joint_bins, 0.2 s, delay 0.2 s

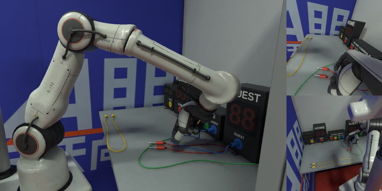R joints 43 21 95 6 104 -120, 477 -195 50, -28 32 -90, 75 66 0, 12, tips 24 43 154, 24 91 157, 9 61 105, -14 57 94, -30 56 84. Torso joints 359. Base. Camera -2 -652 363, 58 79 -22, 80 -59 0

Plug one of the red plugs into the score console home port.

128 128 129 128 128 126 23 128 128 128 128 128 128 128 128 128 128 128 128 128 128 128 128 128 128 128
